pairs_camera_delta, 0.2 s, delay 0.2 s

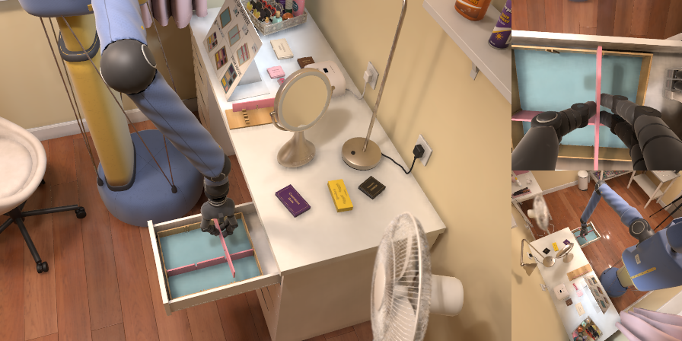R -126 208 1700, -2 64 77, 96 -21 20, 0, tips 0 -10 176, 15 11 178, -15 12 178. Base. Camera 1558, 2 -63 -77

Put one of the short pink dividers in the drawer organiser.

position x=+0 y=+8 z=+15 rotation rx=-2.9 ry=+4.9 rz=-3.0 thumb thumb_x=+0 thumb_y=+17 thumb_z=-8 index index_x=+0 index_y=-20 index_z=-9 middle middle_x=+0 middle_y=-15 middle_z=-7 | base forward=+0 left=+0 turn_left=+0.0
